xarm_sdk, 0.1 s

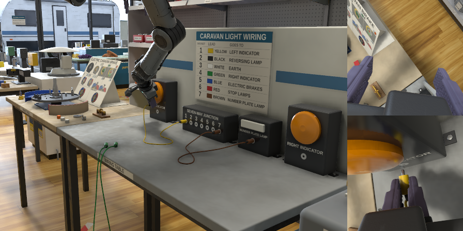R 559 -59 895, 66 10 -75, -42 -78 -47, 13. L 777 150 1337, 46 22 -86, 28 -96 -10, 94. Base. Camera -988 -899 1229, 88 41 -22, 43 -90 1
right.set_servo_cartesian([559.1, -59.2, 895.4, -148.0, -28.1, -44.6])
right.set_gripper_position(122)
left.set_servo_cartesian([776.7, 150.1, 1337.3, -173.7, -29.9, 13.1])
left.set_gripper_position(850)
base.move(0.0, 0.0, 0.0)

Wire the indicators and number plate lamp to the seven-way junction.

right.set_servo_cartesian([564.6, -49.9, 876.3, -147.9, -28.2, -44.7])
right.set_gripper_position(4)
left.set_servo_cartesian([776.7, 150.6, 1337.5, -173.6, -29.9, 13.1])
base.move(-0.1, 0.1, 0.0)
